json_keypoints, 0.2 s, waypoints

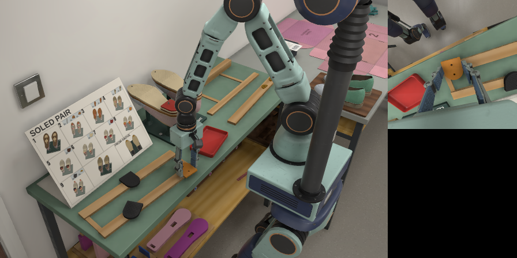R 344 139 32, 0 0 -100, 18 98 0, 54. Base. Camera -278 934 1006, 47 -63 -62, -80 -60 0
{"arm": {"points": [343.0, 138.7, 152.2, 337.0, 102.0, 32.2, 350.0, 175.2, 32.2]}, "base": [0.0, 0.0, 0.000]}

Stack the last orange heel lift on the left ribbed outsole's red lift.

{"arm": {"points": [343.6, 137.9, 161.2, 338.2, 104.7, 41.2, 350.0, 170.8, 41.2]}}
